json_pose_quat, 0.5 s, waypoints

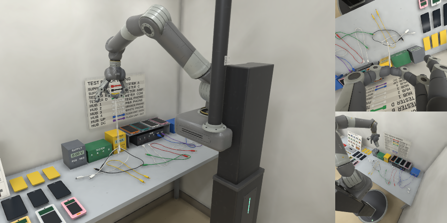R 582 212 403, 3 6 -100, 40 91 7, 0, tips 0 -13 159, 30 94 176, 0 6 159, -30 95 176. Base. Camera -559 854 721, 71 -64 -30, -67 -74 1
{"arm": {"position": [0.582, 0.212, 0.403], "rotation": [0.006, 0.206, 0.978, 0.033], "gripper": 0.000, "thumb": [0.000, -0.013, 0.159], "index": [0.030, 0.094, 0.176], "middle": [0.000, 0.006, 0.159], "ring": [-0.030, 0.095, 0.176]}, "base": [0.000, 0.000, 0.000]}

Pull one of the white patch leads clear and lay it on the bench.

{"arm": {"thumb": [0.000, 0.002, 0.149], "index": [0.030, 0.095, 0.177], "middle": [0.000, -0.015, 0.146], "ring": [-0.030, 0.094, 0.176]}}
